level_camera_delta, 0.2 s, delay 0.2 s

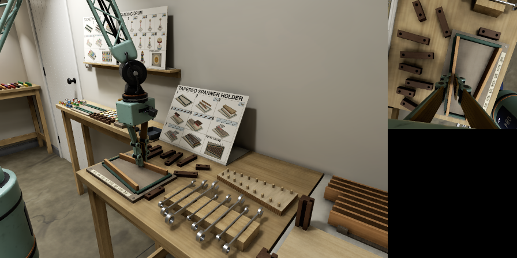R -209 436 849, 1 100 1, -56 1 -83, 8. Base. Camera 481, 0 34 94, 100 1 0

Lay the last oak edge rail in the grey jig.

R500500500500500500510 B500500500
